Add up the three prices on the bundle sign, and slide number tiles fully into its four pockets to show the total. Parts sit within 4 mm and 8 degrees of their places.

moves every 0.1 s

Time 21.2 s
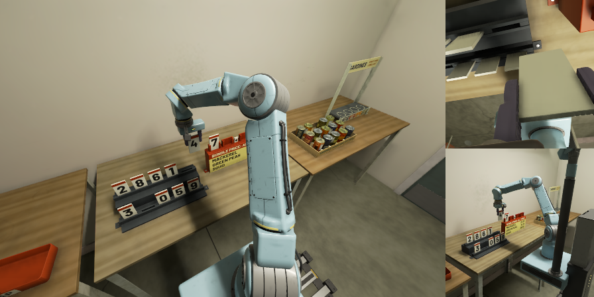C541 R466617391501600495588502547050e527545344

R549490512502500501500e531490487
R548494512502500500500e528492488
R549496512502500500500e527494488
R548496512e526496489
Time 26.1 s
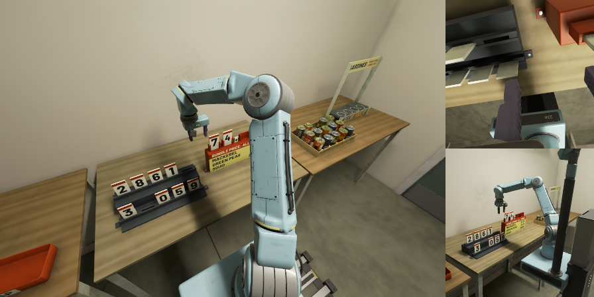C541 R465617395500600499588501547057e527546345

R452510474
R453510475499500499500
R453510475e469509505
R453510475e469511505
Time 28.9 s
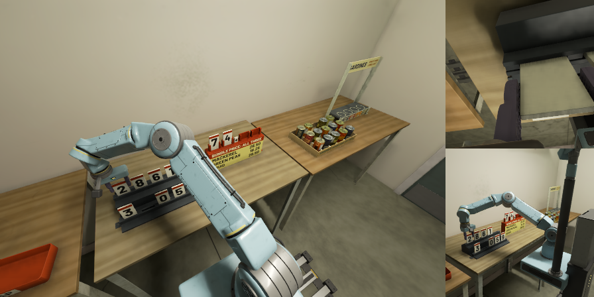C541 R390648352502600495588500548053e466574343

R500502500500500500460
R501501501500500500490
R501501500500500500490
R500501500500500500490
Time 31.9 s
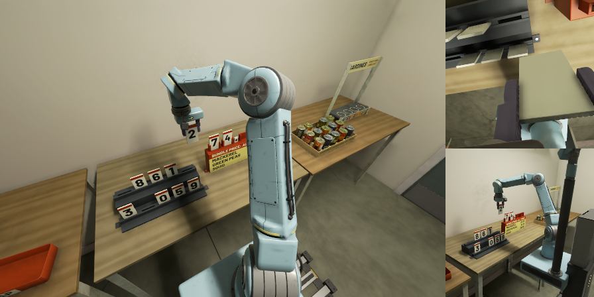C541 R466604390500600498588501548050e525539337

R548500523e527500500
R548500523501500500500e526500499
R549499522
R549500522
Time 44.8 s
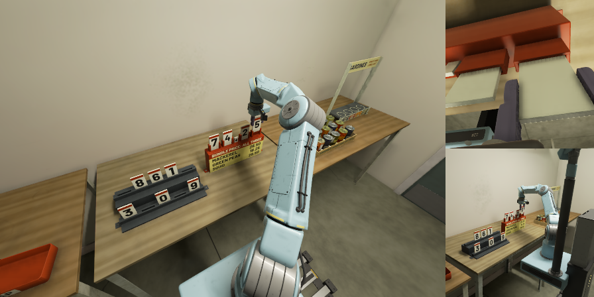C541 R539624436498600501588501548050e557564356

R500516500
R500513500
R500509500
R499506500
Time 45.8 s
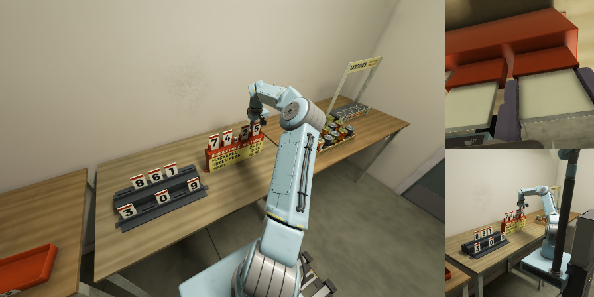C541 R539629436499600501588501547050e558566356

hold
hold
R499496500
R498490499
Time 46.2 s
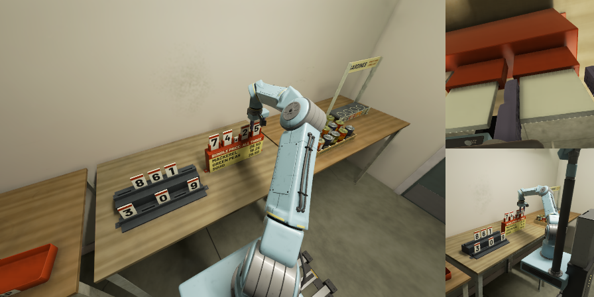C541 R539629436498600502588501547057e558565356

R498479499
R500468499
R503461493500500500515
R508460484e503480483
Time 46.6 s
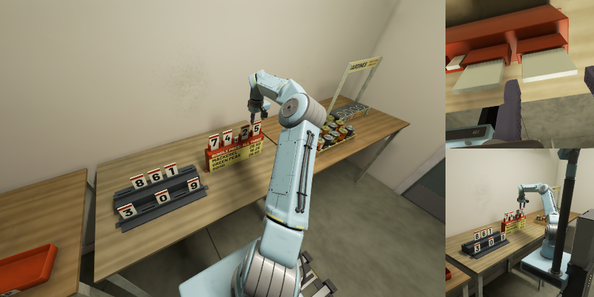C541 R539617434498600502588501548058e556560353

R514465476
R517475470
R515483472
R511489479
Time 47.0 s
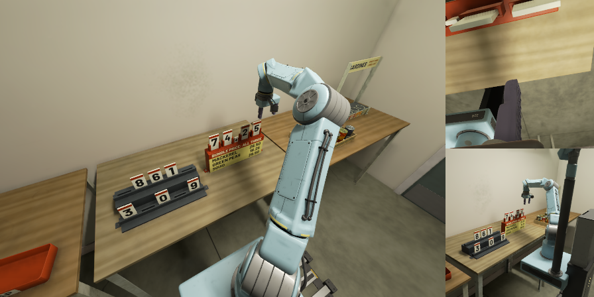C541 R545605423498600502588500547072e560550342

R506495489
hold
R500500499
hold
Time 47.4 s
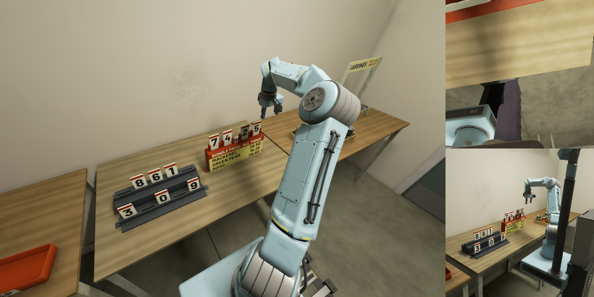C541 R547603420498600502588501547072e561547339

hold
hold
R500500500
hold
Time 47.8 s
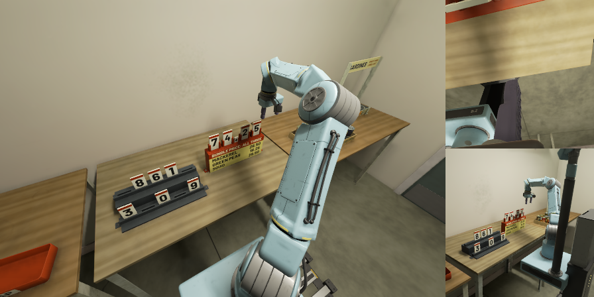C541 R547603420498600502588501547072e561547339

hold
hold
hold
hold
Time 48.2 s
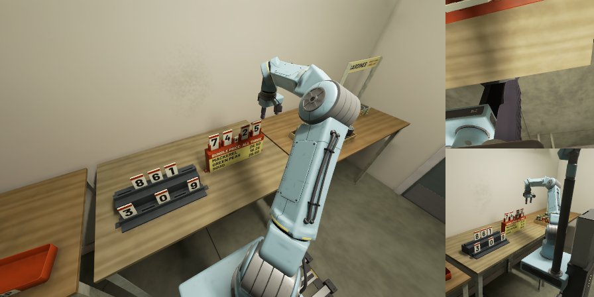C541 R547603420498600502588501547072e561547339

done
